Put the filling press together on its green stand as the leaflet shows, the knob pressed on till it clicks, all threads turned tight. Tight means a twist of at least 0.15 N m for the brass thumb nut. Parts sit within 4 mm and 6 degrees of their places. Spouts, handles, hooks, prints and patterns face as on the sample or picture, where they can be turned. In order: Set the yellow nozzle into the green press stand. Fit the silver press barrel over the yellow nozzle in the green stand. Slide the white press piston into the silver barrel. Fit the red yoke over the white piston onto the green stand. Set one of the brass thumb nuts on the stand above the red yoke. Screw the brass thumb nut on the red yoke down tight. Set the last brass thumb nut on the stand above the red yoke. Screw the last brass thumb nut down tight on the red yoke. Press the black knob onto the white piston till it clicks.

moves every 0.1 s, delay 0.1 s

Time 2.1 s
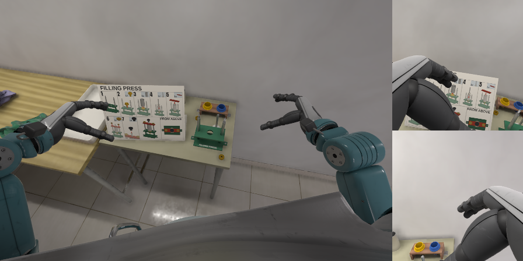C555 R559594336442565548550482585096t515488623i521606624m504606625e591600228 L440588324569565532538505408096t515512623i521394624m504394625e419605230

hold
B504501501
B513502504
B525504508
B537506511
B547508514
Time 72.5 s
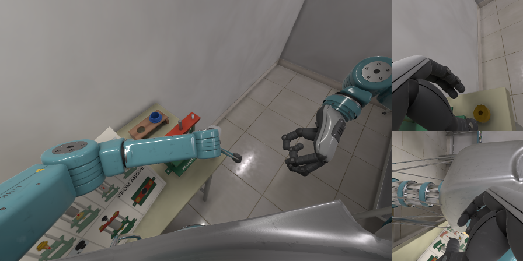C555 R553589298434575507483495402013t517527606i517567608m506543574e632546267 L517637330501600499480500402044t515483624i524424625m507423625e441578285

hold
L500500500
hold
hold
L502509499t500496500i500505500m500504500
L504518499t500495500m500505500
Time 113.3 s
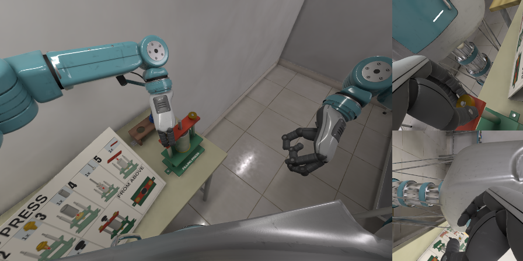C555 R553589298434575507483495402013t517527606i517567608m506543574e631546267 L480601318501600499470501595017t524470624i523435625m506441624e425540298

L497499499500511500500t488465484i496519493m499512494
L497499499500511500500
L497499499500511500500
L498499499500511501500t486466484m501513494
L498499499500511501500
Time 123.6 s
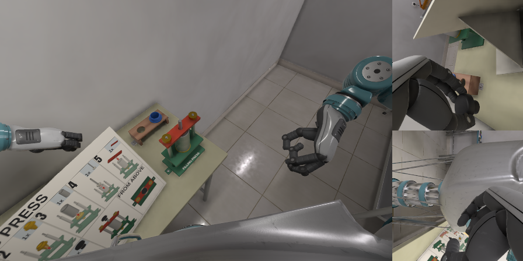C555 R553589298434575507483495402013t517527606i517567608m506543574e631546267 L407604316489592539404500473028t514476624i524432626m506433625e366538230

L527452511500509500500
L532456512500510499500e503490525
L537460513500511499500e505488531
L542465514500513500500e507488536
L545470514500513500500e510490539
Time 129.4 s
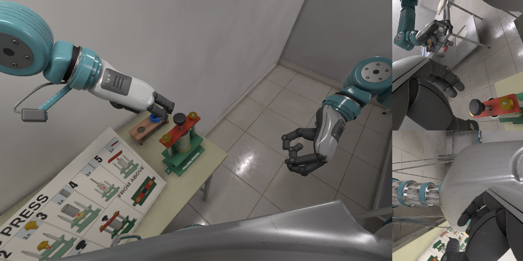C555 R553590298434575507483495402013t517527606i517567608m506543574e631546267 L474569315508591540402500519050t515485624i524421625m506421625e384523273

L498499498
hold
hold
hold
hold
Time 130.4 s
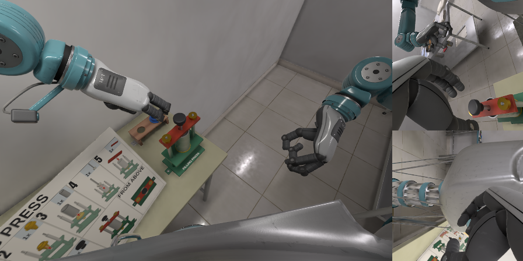C555 R553590298434575507483495402013t517527606i517567608m506543574e631546267 L473569314508592539402500519050t515485624i524421625m506421625e383523271

done
